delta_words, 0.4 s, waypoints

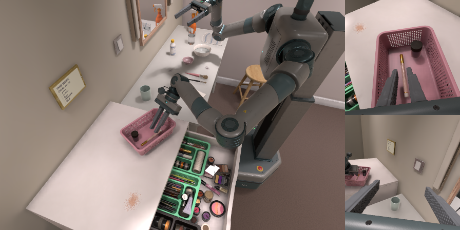R 61 498 1183, -79 31 -54, -56 0 83, 112. L -88 784 607, -48 75 -46, -70 0 72, 22. Camera 949, 0 75 66, 100 0 0

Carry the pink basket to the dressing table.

R left 46 down 39 near 89 tipaway 2 ccw 2 tipright 5 close 15 L left 5 up 45 near 62 tipaway 5 cw 1 tipleft 2 open 4
